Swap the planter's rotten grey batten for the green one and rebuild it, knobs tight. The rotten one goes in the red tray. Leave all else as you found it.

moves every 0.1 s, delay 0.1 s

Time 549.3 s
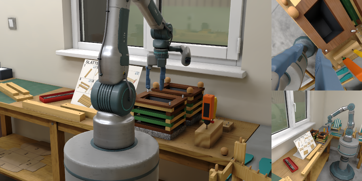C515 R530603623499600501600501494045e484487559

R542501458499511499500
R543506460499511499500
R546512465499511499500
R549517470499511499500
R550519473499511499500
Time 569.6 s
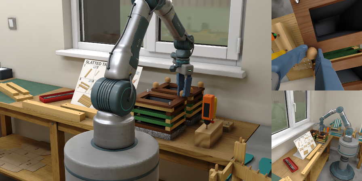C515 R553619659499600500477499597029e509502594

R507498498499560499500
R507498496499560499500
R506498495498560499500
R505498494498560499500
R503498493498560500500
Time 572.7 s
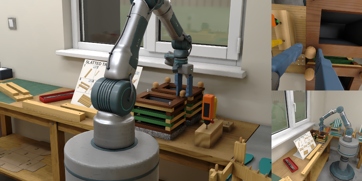C515 R550618658500600500411500545043e506500592

R497499489500437501500
R500499489500437501500
R502499489500437500500
R504499490500437500500
R506499491500437500500
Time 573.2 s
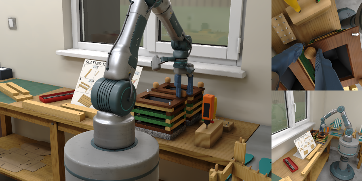C515 R551619653500600501420501440043e506499589

R507499493499436500500
R509498495499436500500
R509498498500437500500
R509499501500437500500
R507499503500445500500
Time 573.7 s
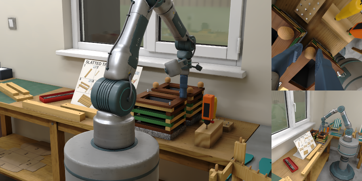C515 R555618651500600501508501400043e508500589

R504499504500460500500
R501498504500476499476
hold
hold
hold
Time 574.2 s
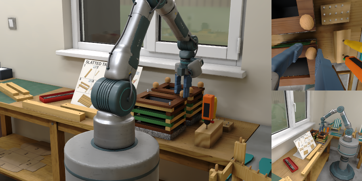C515 R557619652500600500557500418039e509500590

hold
hold
R497499498501513500500
R494499497501535500500
R492499497500553500500
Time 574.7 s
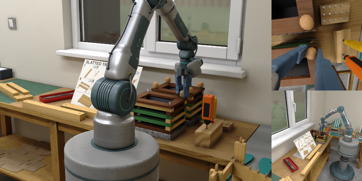C515 R556619652501600500546500411030e508500590

R491499499500559501500
R491499500500560501500
R491499502500560500500
R492499504500561500500
R493499505500560500500
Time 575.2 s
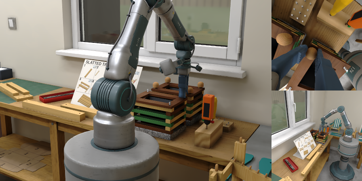C515 R553619652501600499446500416029e506499590

R495499506501560500500
R496499507501560500500
R498499508501560500500
R500499508501560499500
R502499508500560499500
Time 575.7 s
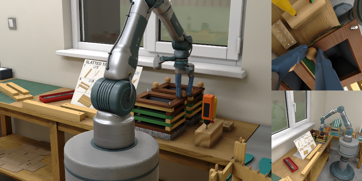C515 R551619656500600499400500506029e507500592

R503499507500561499500
R505499506501560499500
R506499505501560499500
R507499503500560499500
R508499501500560499500
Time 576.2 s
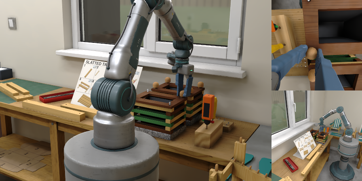C515 R552619659499600500457500590029e508502594

R508499500499560499500
R508499498499560499500
R507499496499560499500
R507499494499560499500
R505499493499560499500
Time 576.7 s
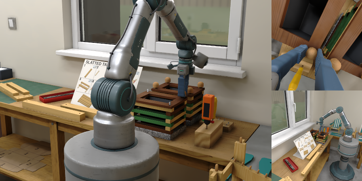C515 R557619659499600501566500575029e510502594

R504499492499560499500
R502499491499560500500
R500498491499561500500
R499498492499548500500
R499498495499525500500
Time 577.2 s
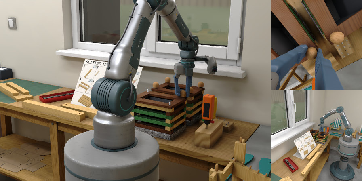C515 R558619655500600501599500483029e510501592

hold
hold
hold
R499498499500499500514
hold
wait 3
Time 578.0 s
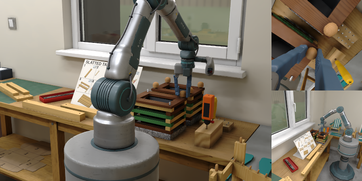C515 R558619655500600500597500477037e510502592

R498498499
hold
hold
R500499501500487500500
R502499505500463500500
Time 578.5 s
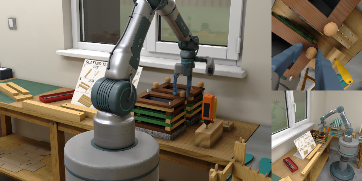C515 R558619655500600500599500483044e510502592

R502499508500444500500
R499499510500437500500
R494499509500437500500
R491499507501437500500
R490498505501437500500
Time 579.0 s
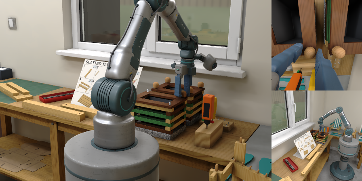C515 R557619660500600500555500584044e510503595

R490498503501437500500
R489498501500437501500
R489499498500436501500
R489499496501436501500
R489499494501437501500
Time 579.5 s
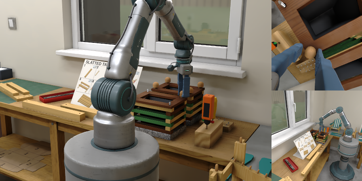C515 R552619660500600500448500585044e508502594

R491498492501437500500
R493498491500437500500
R495498490500437501500
R497499489500437501500
R500499489500437501500
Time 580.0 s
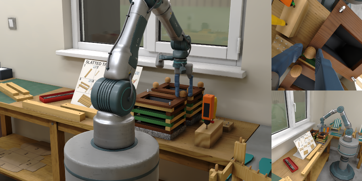C515 R550619656500600500400500502044e506500591

R502498489500437500500
R504499490500437500500
R506499491500437500500
R508499493499436500500
R509499495499436500500
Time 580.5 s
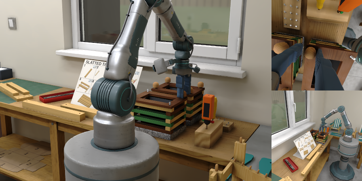C515 R552619651500600500454500411044e507499589

R509499498500437500500
R509499501500437500500
R507498503500445500500
R503499504500460499500
R500498503500477499476
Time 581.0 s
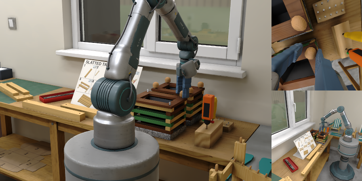C515 R557619652500600500552500415044e509500590

R499498501500490499500
hold
hold
hold
hold
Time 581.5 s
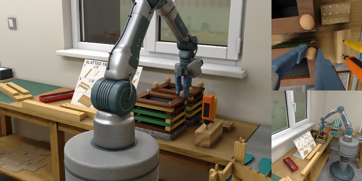C515 R557619653500600499556499417030e509501591

R497499499501513500500
R495499498501535500500
R492499498500553500500
R491499499500559500500
R491499500500560500500
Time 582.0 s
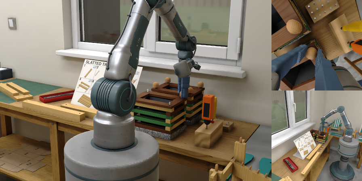C515 R554619652501600500486500401030e507500590

R491499502500560500500
R492499504500560501500
R493499505500560501500
R495499506500560500500
R496499507500561500500
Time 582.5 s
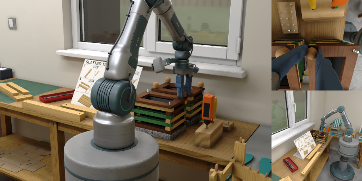C515 R551619654500600499411500454030e506500591

R498499508501561500500
R500499508501560500500
R502499507501560500500
R503499507501560499500
R505499506500560499500
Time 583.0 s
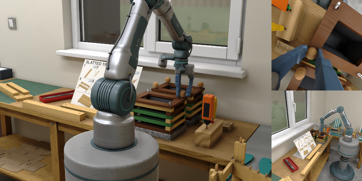C515 R551619658500600500417500556030e507501593

R506499505500560499500
R507499503500560499500
R508498502500560499500
R508498500500560499500
R508498498500560499500
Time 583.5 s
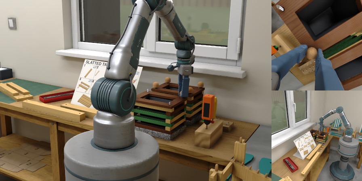C515 R554619659499600500509500600030e509503594

R507498496500560498500
R506498495499560499500
R505498493499560499500
R504498492499561499500
R502498491499561499500
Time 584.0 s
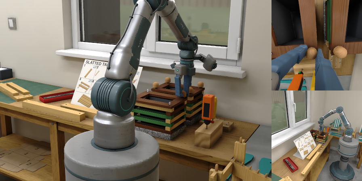C515 R558619657500600501591500541030e510502593

R500498491499560500500
R499498493499547500500
R499498496499525500500
R499498498
hold
